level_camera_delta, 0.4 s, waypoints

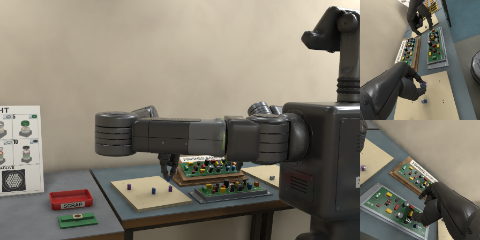R 209 398 1299, -1 100 3, -41 -3 91, 24, tips 15 20 124, 15 74 125, 6 43 74, -10 40 66, -21 39 59. L -13 419 1218, 0 100 0, -64 0 -77, 1, tips 16 -34 124, 16 -57 126, 6 -45 63, -10 -43 56, -22 -42 51. Camera 1301, 1 19 98, 100 -6 0

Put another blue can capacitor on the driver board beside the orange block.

R590479531498491500501t500500500i499500500m500500499r500500500l500500500 L606495528502455499499t501482494i503518493m500500500r500500500l500500500
